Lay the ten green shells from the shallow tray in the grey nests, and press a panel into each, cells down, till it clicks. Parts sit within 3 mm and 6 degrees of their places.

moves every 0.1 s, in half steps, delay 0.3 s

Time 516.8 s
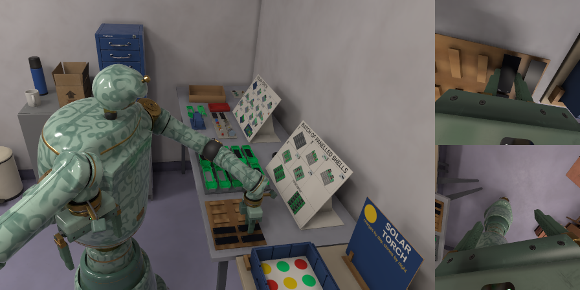C531 R442649374501600500436501423110e392632337 L545721469500600500518500402031e508674531

L501444558501532502500e507480552
L502464597501550502500e492496579
L504486624501564502500e477508599
L505496635501568502500e467510601
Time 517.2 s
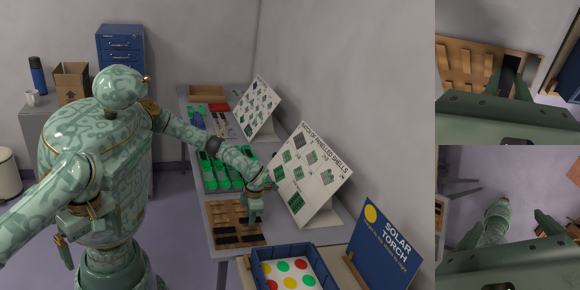C531 R442649374501600500436501423110e392632337 L545712471501600500513500401031e511669534

L503500636503570501500e460512595
L505500635503570501500e455510588
L505502635503570501500e452508581
L505502635503570501500e449506576
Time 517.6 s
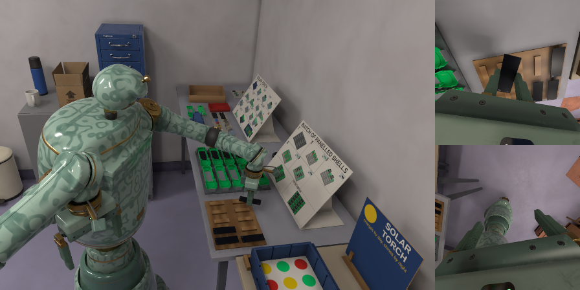C531 R442648374501600500436501423110e392632337 L546707494500600499472499404031e507670553

L505502635503570501500e448506567
L505500635500570500500e449506559
L502502623500564500500e455506547
L502506603503554501500e464506533
